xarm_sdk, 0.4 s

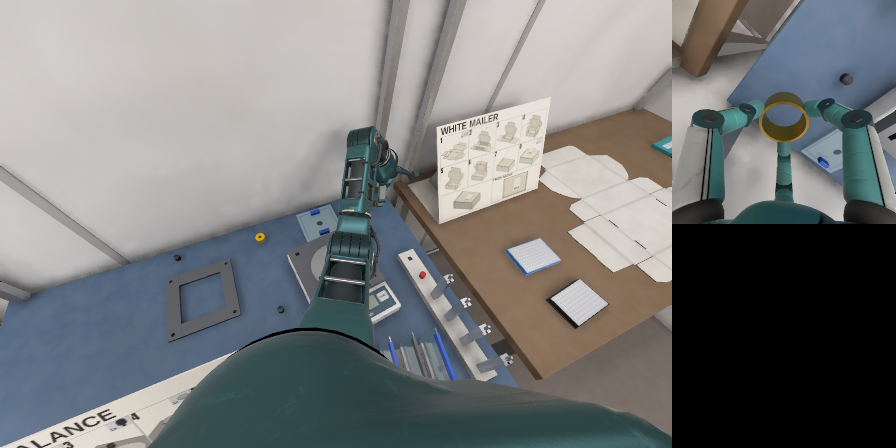R 592 -309 86, 5 -3 -100, -32 95 -4, 53, tips 0 -35 152, 30 17 152, -30 18 152. Base. Camera 100 -23 687, 56 -18 -81, -30 -95 0
arm.set_servo_cartesian([592.4, -309.3, 86.4, -177.5, 2.2, -161.2])
arm.set_gripper_position(305)
arm.move_thumb(0.0, -34.8, 152.5)
arm.move_index(30.0, 17.3, 152.0)
arm.move_middle(-30.3, 17.5, 152.3)
base.move(0.0, 0.0, 0.0)

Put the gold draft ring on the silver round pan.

arm.set_servo_cartesian([569.0, -288.0, 170.0, -170.6, 8.8, -162.9])
arm.set_gripper_position(220)
arm.move_thumb(0.0, -23.7, 149.7)
arm.move_index(15.9, 8.8, 147.5)
arm.move_middle(-16.0, 8.9, 147.7)
